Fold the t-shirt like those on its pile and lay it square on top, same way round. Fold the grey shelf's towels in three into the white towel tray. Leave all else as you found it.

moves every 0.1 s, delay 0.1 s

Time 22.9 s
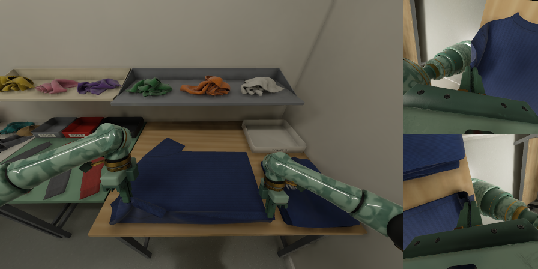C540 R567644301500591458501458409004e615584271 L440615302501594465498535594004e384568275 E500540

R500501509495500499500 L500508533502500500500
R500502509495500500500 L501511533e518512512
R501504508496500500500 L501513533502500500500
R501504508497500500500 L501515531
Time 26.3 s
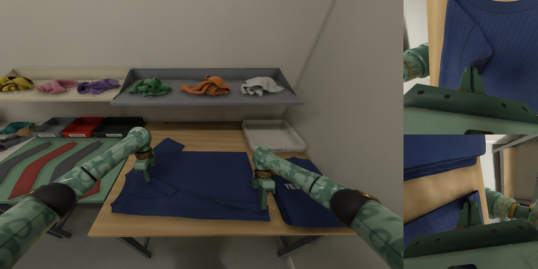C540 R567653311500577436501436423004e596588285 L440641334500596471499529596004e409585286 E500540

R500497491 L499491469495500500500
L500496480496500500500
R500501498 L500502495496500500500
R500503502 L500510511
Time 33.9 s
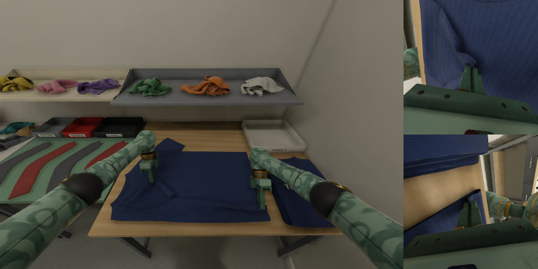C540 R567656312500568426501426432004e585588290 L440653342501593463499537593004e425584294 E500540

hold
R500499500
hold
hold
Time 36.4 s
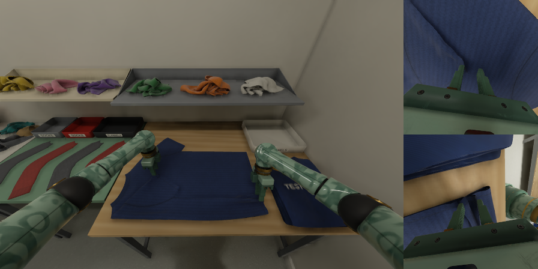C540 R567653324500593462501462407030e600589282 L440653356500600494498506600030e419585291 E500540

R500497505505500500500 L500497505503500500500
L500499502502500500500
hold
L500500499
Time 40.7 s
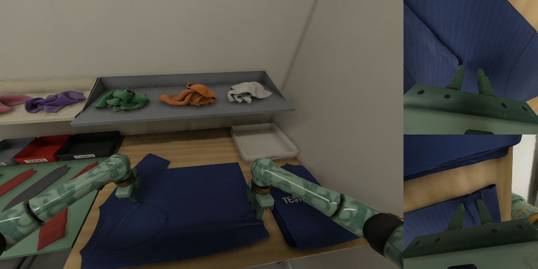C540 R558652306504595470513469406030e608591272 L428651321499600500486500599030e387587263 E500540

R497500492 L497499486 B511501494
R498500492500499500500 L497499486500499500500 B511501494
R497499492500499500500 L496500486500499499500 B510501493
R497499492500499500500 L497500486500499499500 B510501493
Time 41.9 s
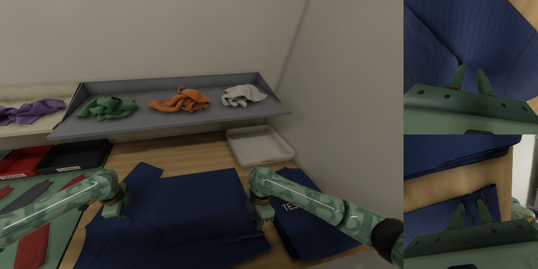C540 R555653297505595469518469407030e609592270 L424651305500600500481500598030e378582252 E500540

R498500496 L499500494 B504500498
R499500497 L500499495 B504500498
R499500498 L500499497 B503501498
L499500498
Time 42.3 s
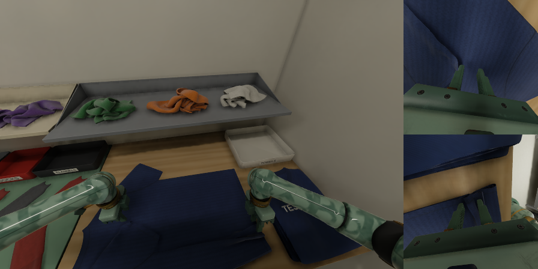C540 R555652295506595469519469407030e609593269 L424651303500600500480500598030e377581250 E500540

hold
hold
hold
hold
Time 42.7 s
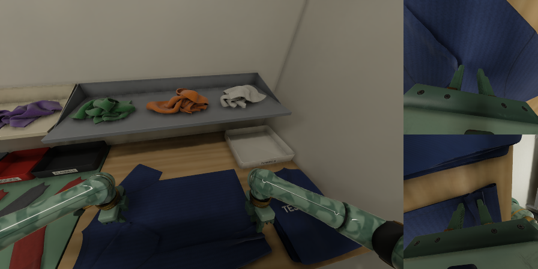C540 R555652295506595469519469407030e609593269 L424651302500600500480500598030e377581250 E500540

hold
hold
hold
hold
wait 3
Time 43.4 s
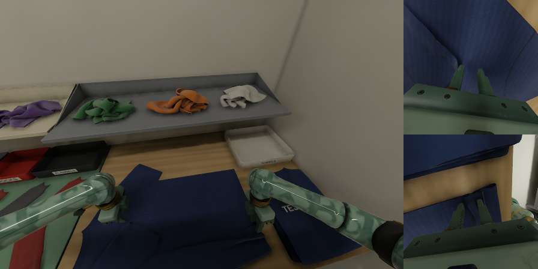C540 R555653295506595469519469407030e609593268 L423652302500600500480500598030e377581250 E500540

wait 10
R498498511502500500497 L498499510501503503497
R496496523503500501500 L496498521501506506497
R494495533505500501500 L495498531502509508500
R493496540506499501500 L493498537502511510500
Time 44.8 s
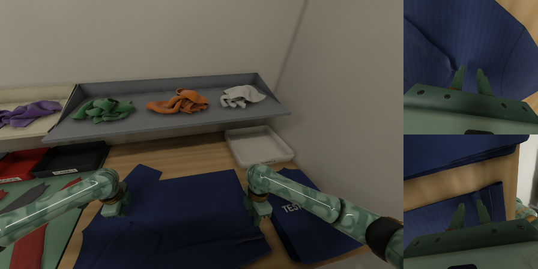C540 R554652301505596472519472406027e608592271 L422651308494600501486498599027e379582253 E500540

R492496543507499501500 L493497540503513511500
R492497543507500501500 L493497542503513512500
R492499543507500501500e478503514 L493498542503512512500
R492499543507499501500 L493499543503512512500
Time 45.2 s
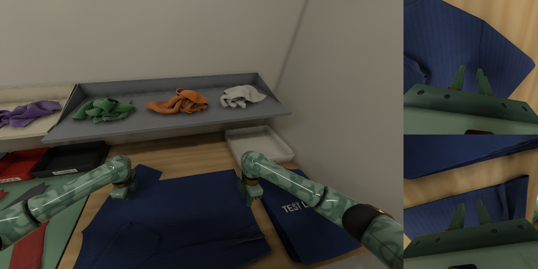C540 R550650319504598481520481404027e600592278 L419650325479598506505494600027e386586263 E500540

R492500542506499501500 L494500543502511511500
R493501543507500501500 L494501543501510510500
R493504543507500501500 L495503544501509509500
R493506543507500501500 L495505544501508509500
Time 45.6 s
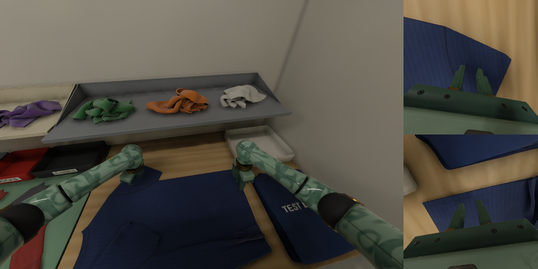C540 R547651336502599488521488403027e590592285 L417651342467594511520495598027e397588275 E500540

R493507543506500501500 L495507544501508509500
R493508542506500501500 L496508543501509509500
R495507533506500501500 L497507535501507507500
R497505522 L498505524501505505500
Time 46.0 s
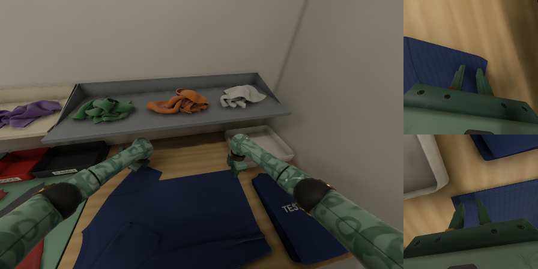C540 R544654354500600496521496402027e576588292 L414654360457589516532499595027e412586287 E500540

R499502512503500500500 L499502512501503503500
hold
hold
L500500500
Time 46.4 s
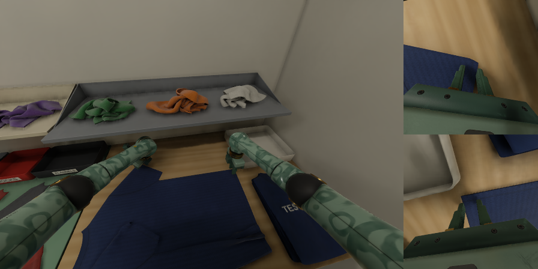C540 R543655360500600500521500402027e571586295 L414655367453587518536500593027e419584292 E500540

hold
hold
R500502499 L499502500
R500505500 L498504500
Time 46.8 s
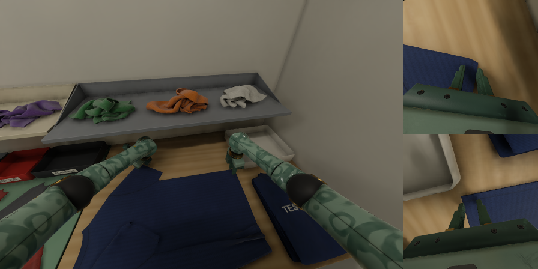C540 R543655360500600500521500402027e571586295 L414655367454587518536500593027e419584292 E500540

R499507500 L498505500
R500507500 L497506500
R500507500 L497506500
R501506500 L498505500
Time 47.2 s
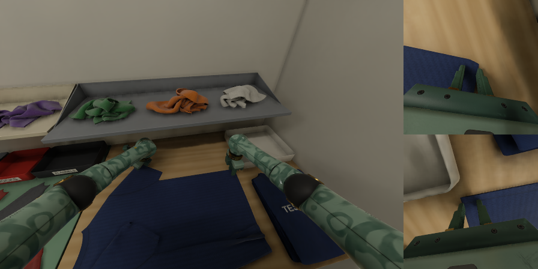C540 R543659360500600500521500402027e570586295 L413658367454587518536500593027e421585292 E500540

R500503500 L499503500
hold
hold
R500502499500500500490 L500502500500500500490
R500502499500500500490 L500501500500500500490
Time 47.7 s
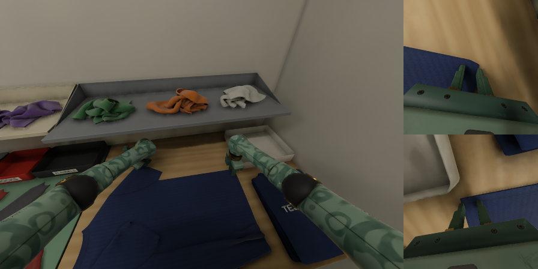C540 R543659361500600500521500402027e568586296 L412659368454587518536500593027e421585292 E500540

R500503500500500500490 L500501499500500500490
R500503500500500500491 L499502499499500500491
R500502500500500500491 L499502500499500500495
R500503499500500500495 L500501500
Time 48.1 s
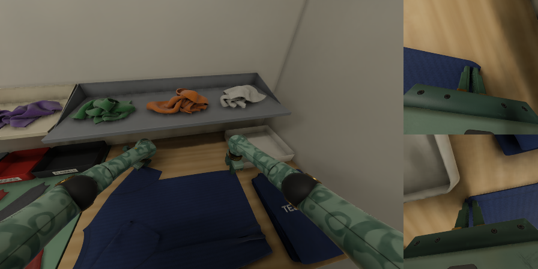C540 R543659361500600500521500402010e568586296 L412659368453587519536500593007e421585292 E500540

R500503499500500500495
L500502499500500500495
hold
hold
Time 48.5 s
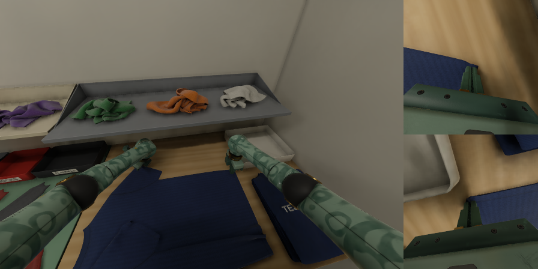C540 R543659361500600500521500402004e568586296 L412659368453587518536500593001e422585293 E500540

hold
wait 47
R501500498501500500500 L501497495503499499500
R501497495502500500500 L502491489507497497500
R502493492503500501500 L503485483511496496500
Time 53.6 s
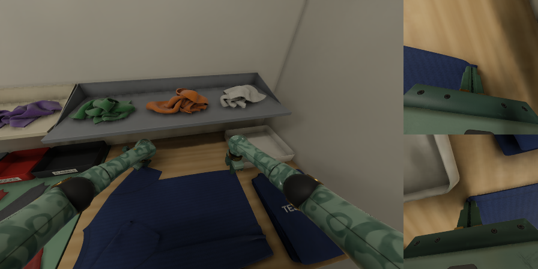C540 R543659360500600501521501402004e569586295 L412658366454586521535497593001e419585291 E500540

R502490490503500501500 L503481479513496496500
R503489490504500501500 L504479477512496495500
R502490490504500501500 L504480478510496493500
R502491491504500501500 L504481478508496491500
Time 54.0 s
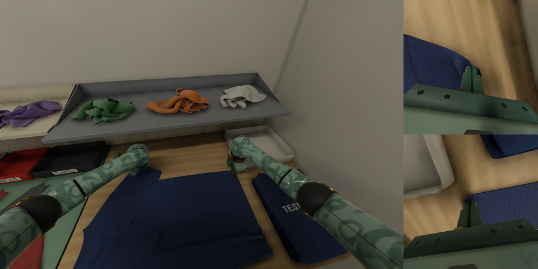C540 R543655357499600506521506402003e578590291 L414651359457585532530480593001e403588280 E500540

R502491490504500501500 L504481477506496490500
R502491490505500501500 L504480476505496490500
R502491490505500501500 L504480477505495491500
R502492490505500501500 L504480477505496491500
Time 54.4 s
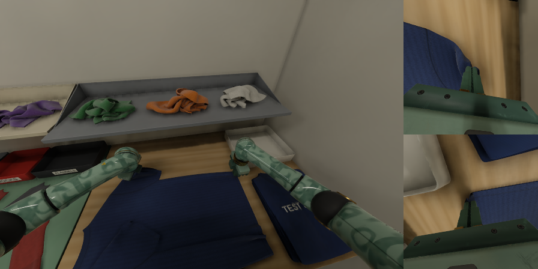C540 R544651352497599514521514403003e586592286 L416642348468586539520465592001e392586270 E500540

R502492491505500501500 L504481477505496490500
R502494492504500501500 L503485482504497492500e482488485
R501496494502500501500 L502490487503498495500
R500498497 L501494494
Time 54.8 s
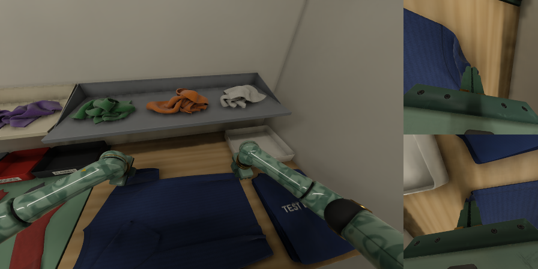C540 R545648349496598520520520404003e593594282 L418635341476587544511458590001e383582263 E500540

L500498498500499499500
hold
hold
hold
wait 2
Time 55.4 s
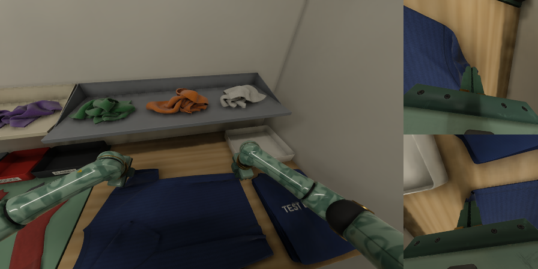C540 R545648348496598520520521404003e593594281 L418634339477587544509457590001e382581261 E500540

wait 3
R501497497502500500500 L501491494499499498500
R502494494503500500500 L502481487497498495500
R502492492504500501500 L503475481495497493500
R502492491505500501500 L504475477494496492500
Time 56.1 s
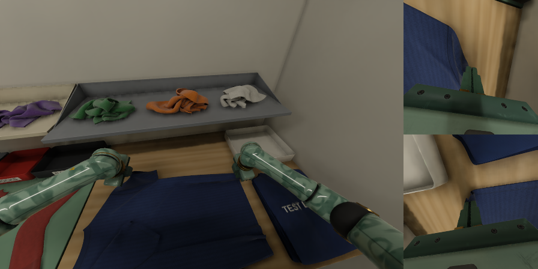C540 R545646347496597523520523405003e595594280 L418629335481589542505459591001e380579260 E500540

R503494490505500501500 L504477475494495492500
R502495489505500501500 L505482474493495492500
R502496489505500501500 L505488474493495492500
R503498489505500501500 L505493474493495492500
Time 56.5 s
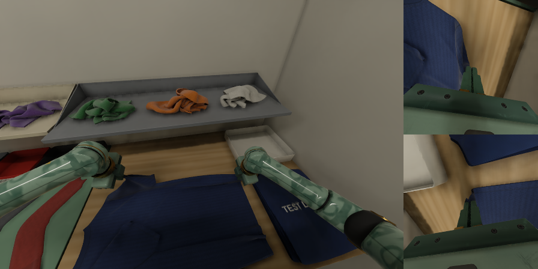C540 R546644342494595530520531407003e600594275 L421620325489594532494467594001e375572258 E500540

R503500489505500501500 L506500474493495493500
R502502488506500501500 L506506473493496496500
R502504488506500502500 L506513472493496497500
R503505488507500502500 L506517471493496497500
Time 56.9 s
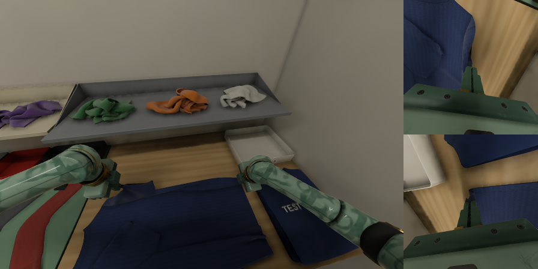C540 R547644337492592538519539410003e605595269 L423621314495597523486477596001e372568254 E500540

R502506488507500501500 L505519472493496498500
R502507488506500501500 L505519473494497498500
R503507489505500501500 L505519474495498499500
R503507489505500501500 L506518475496499499500
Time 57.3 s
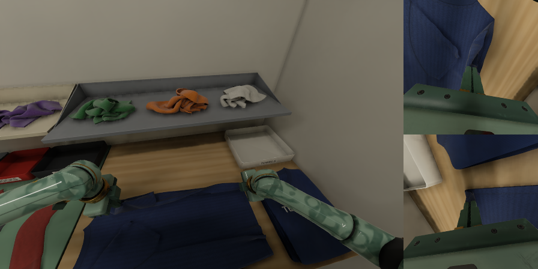C540 R548647332490588547518548414003e609597262 L426629302497599514480486597001e371568250 E500540

R502508489505500501500 L505518476
R502508489504500501500 L505519476498500499500
R502507490504500501500 L505519476497500499500
R502507490504500501500 L505519476497500500500
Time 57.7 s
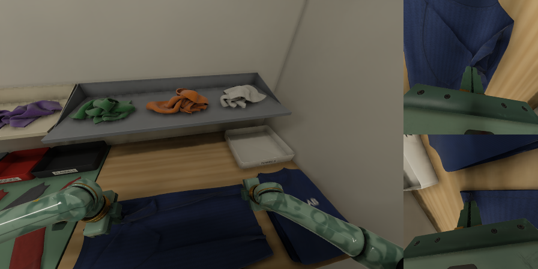C540 R549650328489585552517553417003e612597256 L428638292498600510479490597001e370570246 E500540

R503507490504500501500 L505519476498500500500
R502506490504500501500 L505518475
R502505491504500500500 L505517475
R502505491504500500500 L505517476
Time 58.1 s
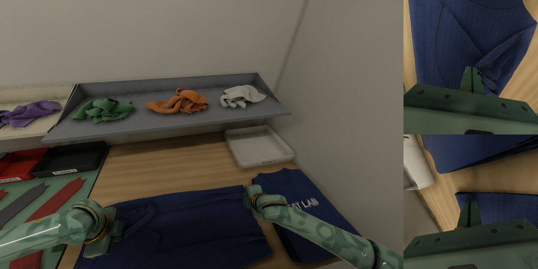C540 R550653324488581557516559421003e614598250 L430646281498600507479492598001e371572242 E500540

R502505492504500501500 L505518476
R502504493504500501500 L505517476501500500500
R501503494503500501500 L504513481
R500502496502500500500 L503508487
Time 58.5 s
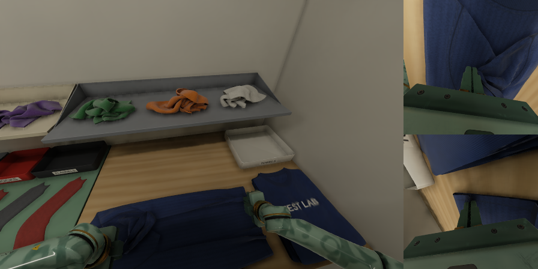C540 R551655321487578562516563424003e616598246 L432653271499600508479492598001e371574238 E500540

R500501498501500500500 L501504493
hold
hold
hold
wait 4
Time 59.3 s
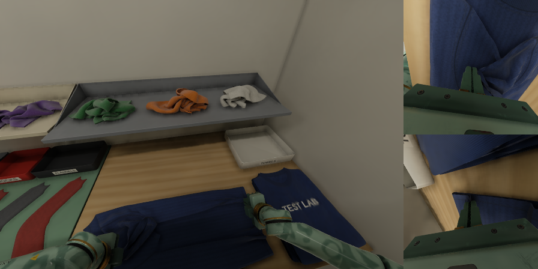C540 R551655320487577563516564425003e616598244 L433655269498600508479491597001e371575237 E500540

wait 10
R501498498500500500523 L501497497500500500525
R501495496499500500500 L501494494
R502492494496500499500 L501490493498500500500
R502490492493500498500 L501487494497500500500
R502491492492500498500 L501488497497498499500
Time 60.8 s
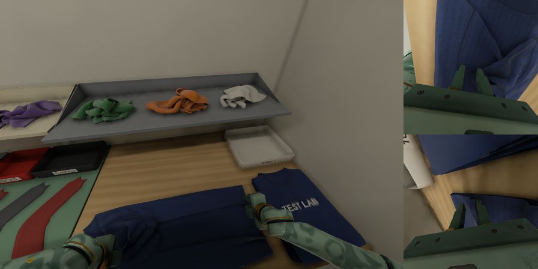C540 R551654319487578562516563424026e617597244 L433653267498600508479492598026e371574236 E500540

R501492492491500498500 L502490500498497499500
R501492493491500498500 L502492503498495500500
R501492493492500499500 L503492506498495500500
R501493494492500499500 L504493510498495499500
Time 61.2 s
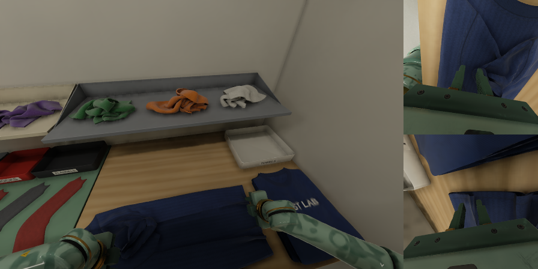C540 R552650316489585552518553417026e618595247 L433648266499600504476496597026e370573238 E500540

R501493494492500498500 L505494513499494499500
R500494494492500498500 L505495517499494500500
R500494495492500498500 L505496519498495500500
R500495496493500499500 L505498517498496499500
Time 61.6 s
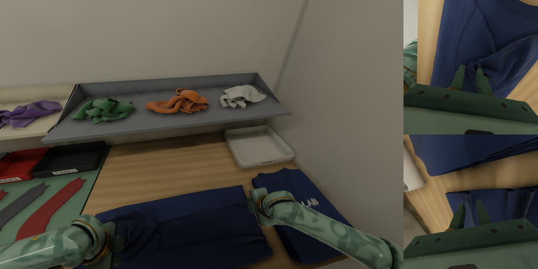C540 R553647313492591540519541411026e618594251 L435645272499600502467498594026e372575241 E500540

R500497497496500499500 L503499513499497499500
R500499498498500500500 L501499506
L500499502
hold
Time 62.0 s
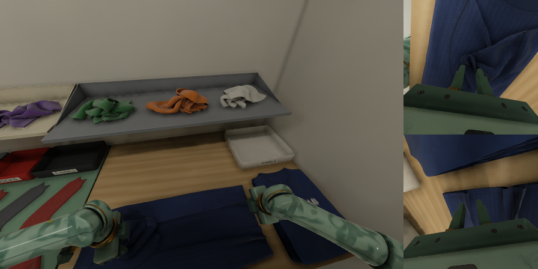C540 R552646311493594534520535408026e617594253 L437645278501600500463501593026e374578244 E500540

hold
L503503508500500501508
L505505517
L508507526500500500500
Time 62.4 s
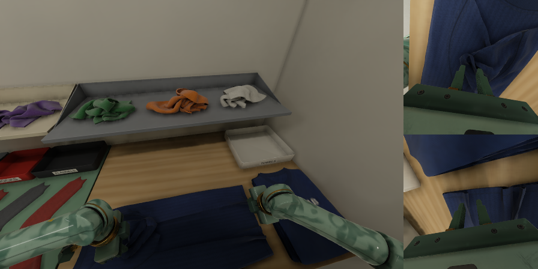C540 R553646311493594534520534408026e617594253 L437645279500600500463500593030e375579245 E500540

L509507531
L509508533
L509508532
L507507525
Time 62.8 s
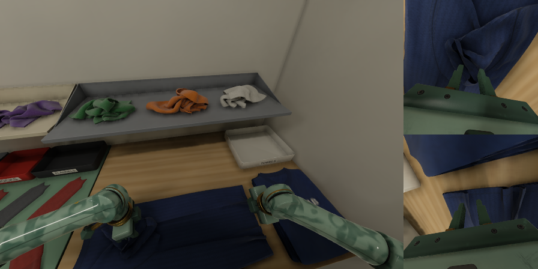C540 R553646311493594534520534408026e617594253 L440648292500600499463500593034e381585253 E500540

L505504518
L502501509
L501500502
hold
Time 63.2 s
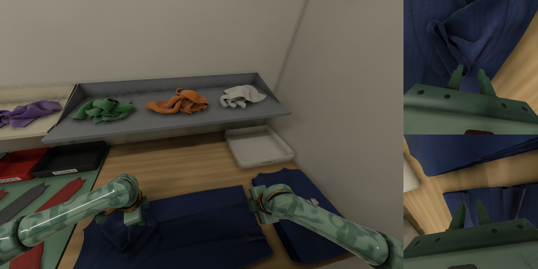C540 R553646311493594534520534408026e617594253 L443651300500600499463500593034e385588257 E500540

hold
hold
hold
L501502500500503500492
L503505500500506500500
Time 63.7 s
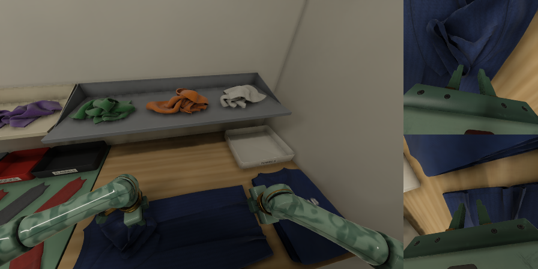C540 R553646311493594534520534408026e617594253 L443651300500600500463500593034e385588257 E500540

L505507500500508500500
L505509500501509500500
L503510500500508500500
L502510500500506500500
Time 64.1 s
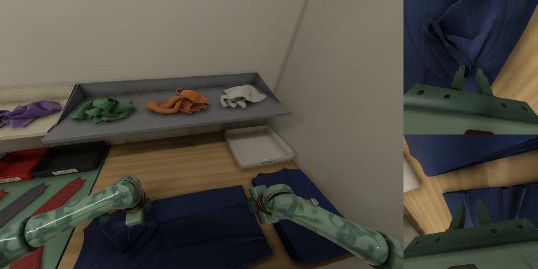C540 R553646311493594534520534408026e617594253 L445654300500600500473500596026e387590258 E500540

L501508500
L500505500500502500500
L500502500
L500501500500500500497
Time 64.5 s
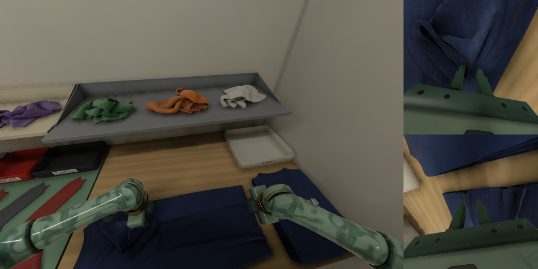C540 R553646311493594534520534408026e617594253 L445657300500600500479500598026e388592257 E500540

L500500500500500500509
hold
hold
hold
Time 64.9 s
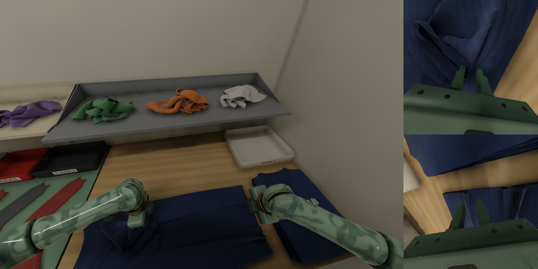C540 R553646311493594534520534408026e617594253 L445658300500600500480500598025e388592257 E500540

hold
L500500500501500500490
L500500500501500500490
L500499499500500500490
L500499499500500500485
hold
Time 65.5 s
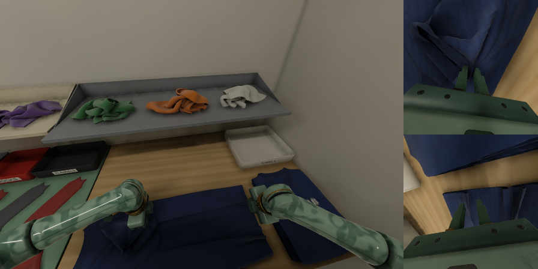C540 R553646311493594534520534408026e617594253 L445657300500600500480500598013e388592257 E500540

L500500500
hold
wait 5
L502496498
L504492496500501500500
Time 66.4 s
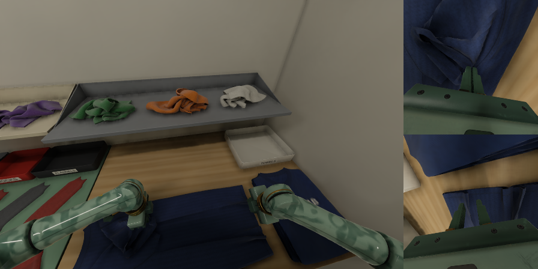C540 R553646311493594534520534408026e617594253 L445657300500600500480500598002e388592257 E500540

L506491494500503500500
L509492493500504500500
L511493492500505500500
L512496490499507500500
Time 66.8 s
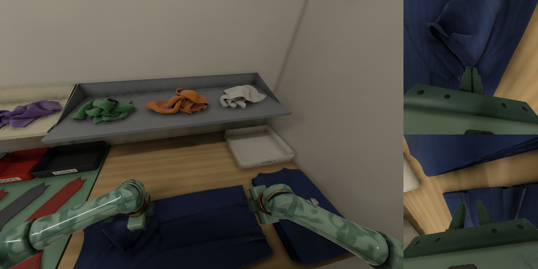C540 R553646311493594534520534408026e617594253 L448654298500600501484499599002e388591258 E500540

L513498489499508500500e506507500
L514498490500508500500
L513499490500508500500
L512501490500508500500
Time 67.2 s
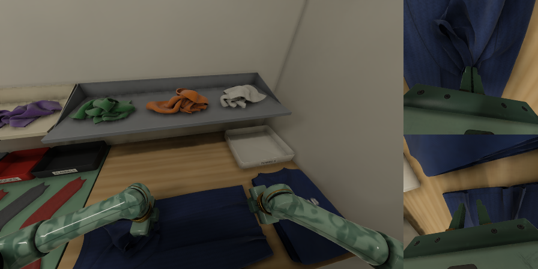C540 R553646311493594534520534408026e617594253 L454653294500600500496500600002e391594259 E500540

L512504489500508500500
L511505490500508500500
L509504492500507500500
L507503494500505499500
